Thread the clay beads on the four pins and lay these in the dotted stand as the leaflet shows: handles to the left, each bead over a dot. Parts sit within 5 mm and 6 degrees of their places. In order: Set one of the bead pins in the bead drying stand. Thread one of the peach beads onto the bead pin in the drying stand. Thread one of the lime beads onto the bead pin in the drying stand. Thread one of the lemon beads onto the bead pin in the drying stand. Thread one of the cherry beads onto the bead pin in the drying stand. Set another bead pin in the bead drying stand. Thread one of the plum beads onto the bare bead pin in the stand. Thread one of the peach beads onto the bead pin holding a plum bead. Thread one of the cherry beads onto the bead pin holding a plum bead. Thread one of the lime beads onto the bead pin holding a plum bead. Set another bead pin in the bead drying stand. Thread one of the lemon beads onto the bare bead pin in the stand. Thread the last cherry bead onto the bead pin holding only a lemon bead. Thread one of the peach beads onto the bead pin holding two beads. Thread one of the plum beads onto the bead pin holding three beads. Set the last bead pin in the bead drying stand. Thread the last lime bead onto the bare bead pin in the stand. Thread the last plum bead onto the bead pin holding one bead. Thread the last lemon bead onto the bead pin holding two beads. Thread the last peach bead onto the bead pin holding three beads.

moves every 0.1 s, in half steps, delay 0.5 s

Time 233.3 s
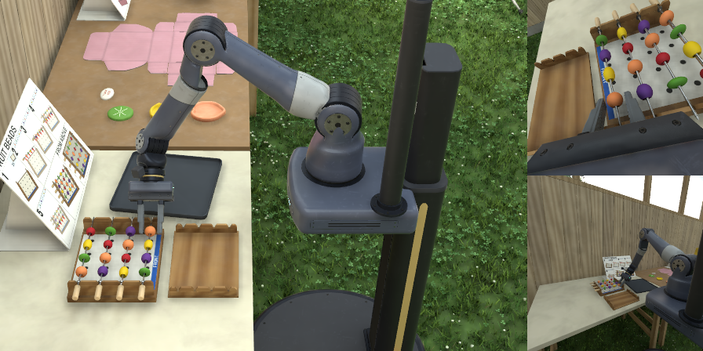C536 R436829631502571429400500497035e473711670

R484428490521500501500
R474430483525500501500
R467432478529500501500
R466440479529500500500
R473452484522500500500
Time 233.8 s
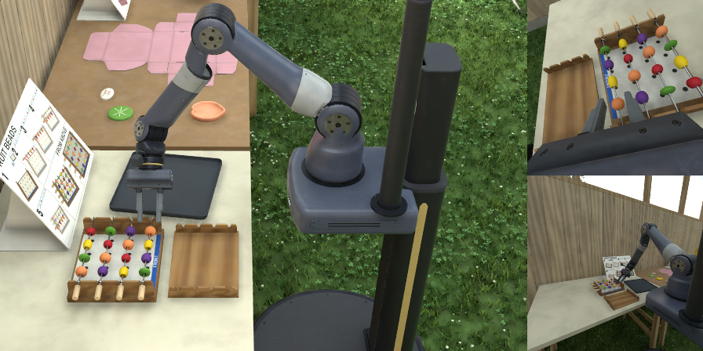C536 R436817631502575433400500497035e478702668

R482470491513500500500
R494486496
hold
hold
R493510481501500502497
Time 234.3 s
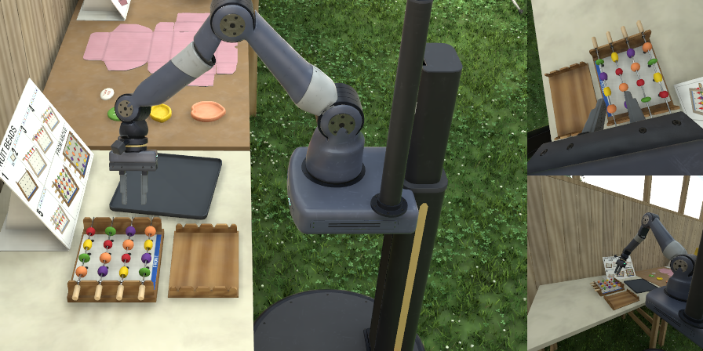C536 R428799626501589454400500498035e488689659

R484522461
R479532446
R473536438
R471538434
R470538432
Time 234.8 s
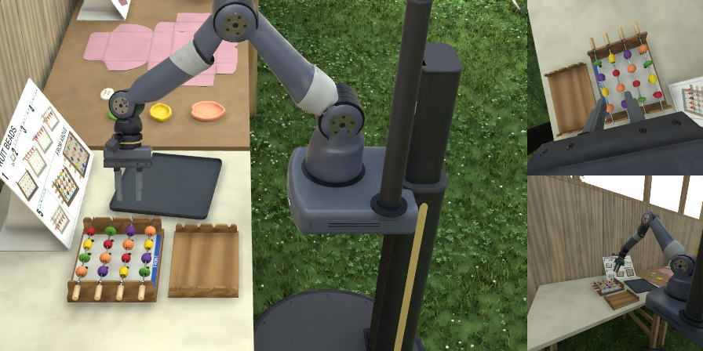C536 R426797625501591457400500498035e489688657

R470536432
R473536435
R479530446
R484522461
R491510482
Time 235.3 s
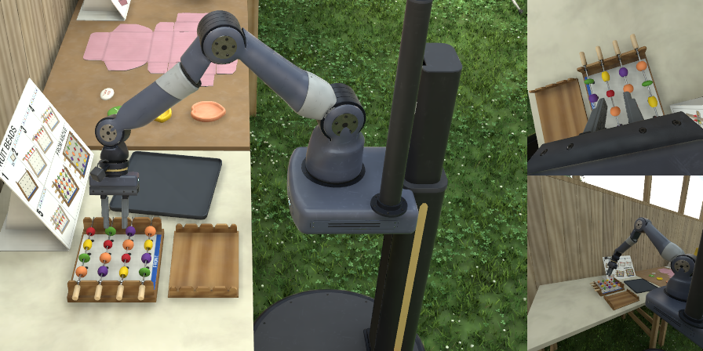C536 R419807608501591458400500497032e482697648

R498502496
hold
hold
hold
hold
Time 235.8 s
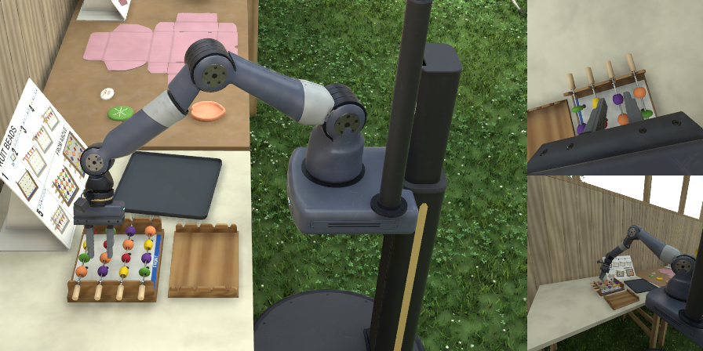C536 R412816593501591458400500497032e476710639

R502496504
hold
R502498504
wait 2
R503520501
R503542501
R503548501
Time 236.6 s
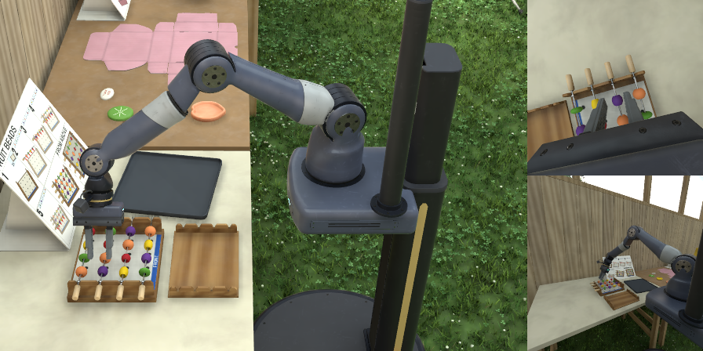C536 R412815594501591458400500498032e476710639

R501538502
R501534502
R501528502
R503516501
R503504501
hold
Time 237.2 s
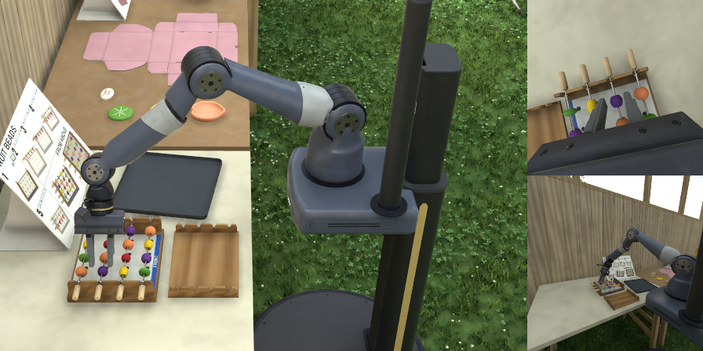C536 R412823594501591458400500497032e474715638

hold
R501498502499498498468
hold
R502498504500500500500
hold
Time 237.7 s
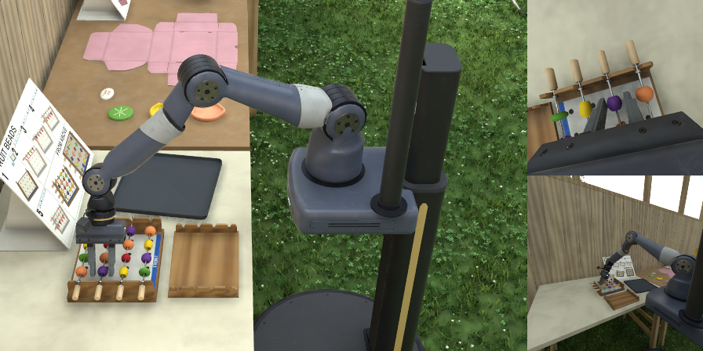C536 R412829593501591458400500497032e472719638

hold
R501498497
R502496495
hold
R502498499
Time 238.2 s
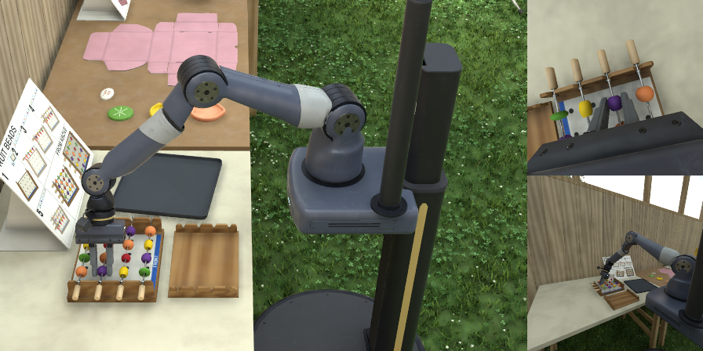C536 R412829594502591458400500497023e472719638

hold
hold
R501496502500500500514
R501496502500500500509
hold
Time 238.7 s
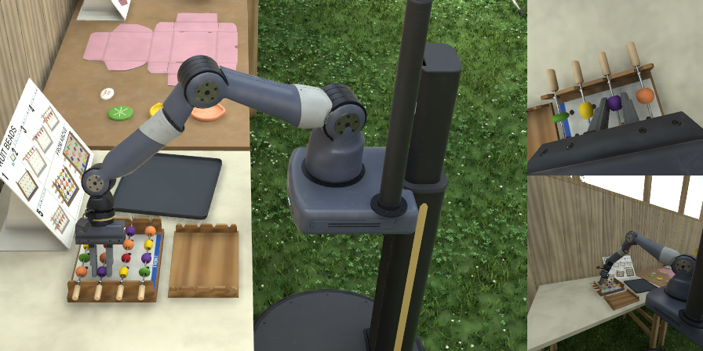C536 R412829593501591458400500497023e472719637

hold
R503494501
R503474501
R504450503
R505432511
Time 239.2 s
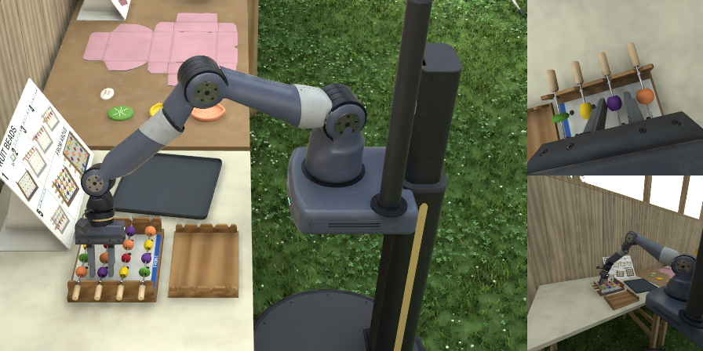C536 R412829593502591458400500497032e472719637

R510426522
R519432544
R529446566
R534454577
R535458578
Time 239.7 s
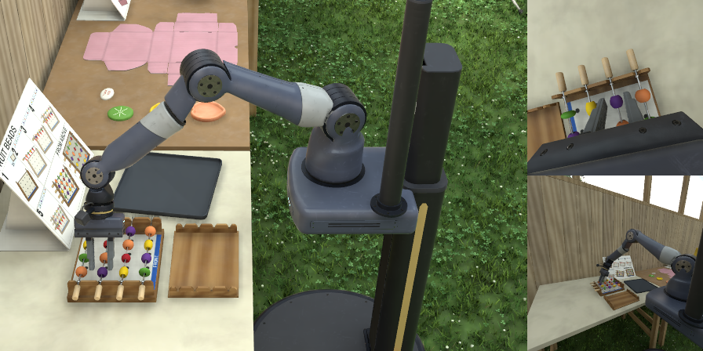C536 R412822593501591458400500497032e474715638

R535458578
R534460577
R532464567
R524474551
R513486527
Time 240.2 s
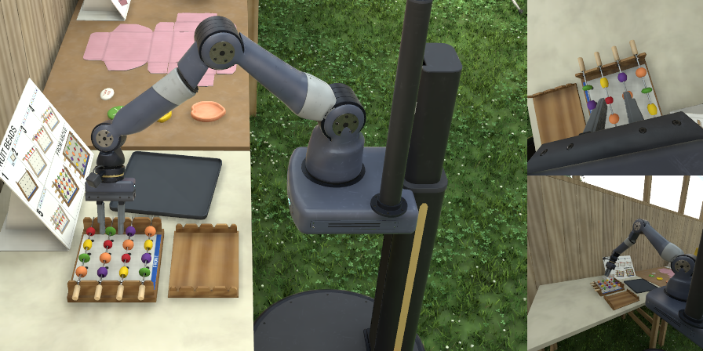C536 R419806608501591458400500497032e481700646

hold
R503498501
hold
hold
hold
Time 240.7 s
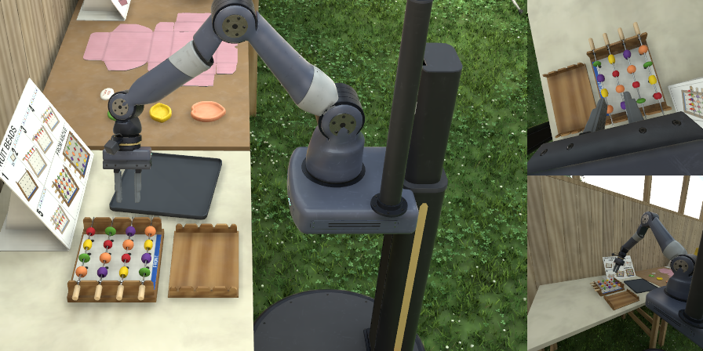C536 R426797625501591458400500497032e489688656

hold
hold
hold
hold
hold
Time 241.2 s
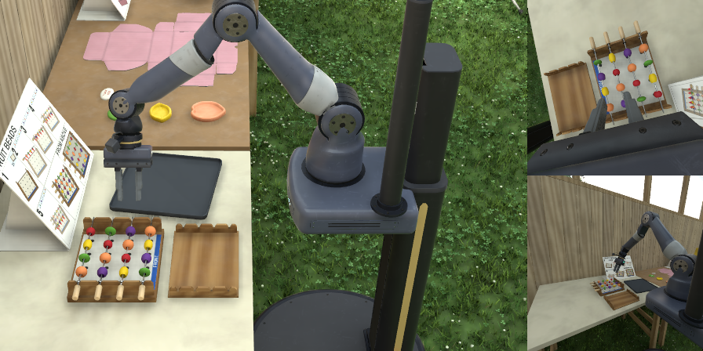C536 R426797626502591458400500497032e489688657

hold
hold
hold
hold
hold
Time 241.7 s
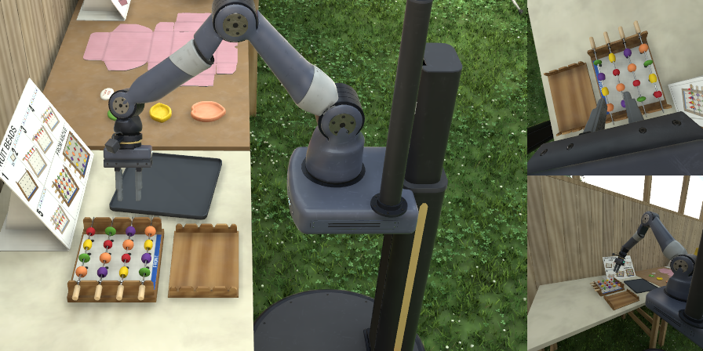C536 R426797626502591458400500497032e489688657

done
